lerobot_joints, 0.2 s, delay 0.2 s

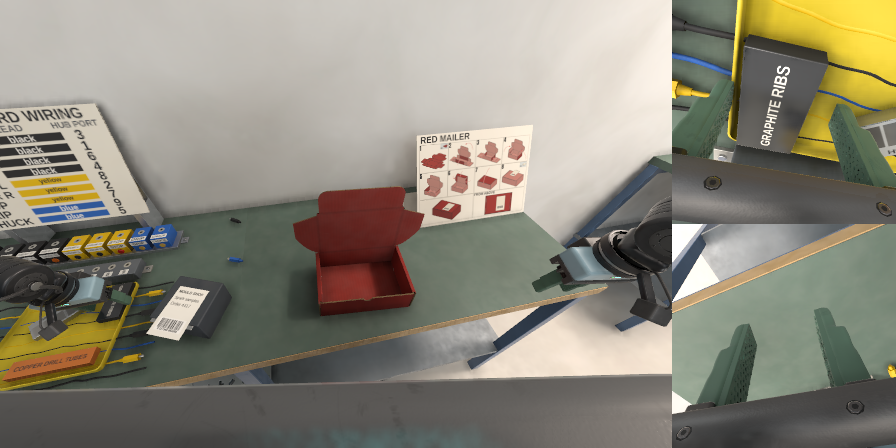R joints 66 93 -63 127 81 -75 35, 336 -436 176, 21 1 -98, -1 100 1, 45. L joints 101 83 -124 93 -99 44 -153, 395 566 28, 27 4 -96, -20 98 -1, 72. Torso joints 511. Base. Head -1 45. Camera 101 -3 589, 71 -2 -71, -2 -100 0
{"right_j1.pos": 66.2, "right_j2.pos": 93.0, "right_j3.pos": -63.0, "right_j4.pos": 127.0, "right_j5.pos": 81.4, "right_j6.pos": -74.5, "right_j7.pos": 35.0, "right_grip.pos": 40, "left_j1.pos": 101.1, "left_j2.pos": 82.6, "left_j3.pos": -123.8, "left_j4.pos": 93.4, "left_j5.pos": -99.4, "left_j6.pos": 44.0, "left_j7.pos": -152.5, "left_grip.pos": 65, "t1.pos": 511.5, "forward.pos": 0.0, "left.pos": 0.0, "turn_left.pos": 0.0, "pan.pos": -1.3, "tilt.pos": 44.9}

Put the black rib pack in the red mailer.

{"right_j1.pos": 66.5, "right_j2.pos": 93.0, "right_j3.pos": -62.7, "right_j4.pos": 127.2, "right_j5.pos": 81.4, "right_j6.pos": -74.8, "right_j7.pos": 35.3, "right_grip.pos": 41, "left_j1.pos": 100.6, "left_j2.pos": 82.2, "left_j3.pos": -124.0, "left_j4.pos": 92.6, "left_j5.pos": -99.6, "left_j6.pos": 43.6, "left_j7.pos": -152.5, "left_grip.pos": 30, "t1.pos": 511.0, "forward.pos": 0.0, "left.pos": 0.1, "turn_left.pos": 0.0, "pan.pos": -1.4, "tilt.pos": 44.9}
